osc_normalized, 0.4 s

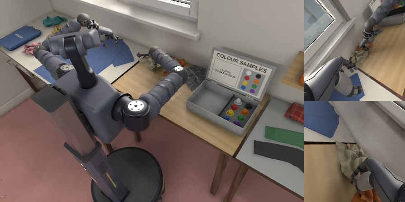R 625 128 47, 0 0 -100, 83 56 0, 0, tips 15 41 123, 16 55 124, 7 45 63, -10 43 56, -22 42 51. L 461 349 252, 0 -1 -100, -85 53 0, 48, tips 15 -15 125, 24 -79 126, 6 -78 126, -10 -40 66, -22 -39 60. Base. Camera -259 -649 1006, 47 47 -75, 61 -79 -11

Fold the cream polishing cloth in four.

[-0.266, -0.080, 0.000, 0.001, -0.004, 0.046, 1.00, 0.000, 0.000, 0.000, 0.000, 0.000, 0.000, 0.000, 0.000, 0.000, 0.000, 0.000, 0.000, 0.000, 0.000, 0.000, 0.000, 0.000, 0.000, 0.000, 0.000, 0.000, 0.00, 0.000, 0.000, 0.000, 0.000, 0.000, 0.000, 0.000, 0.000, 0.000, 0.000, 0.000, 0.000, 0.000, 0.000, 0.000, 0.000, 0.000, 0.000]
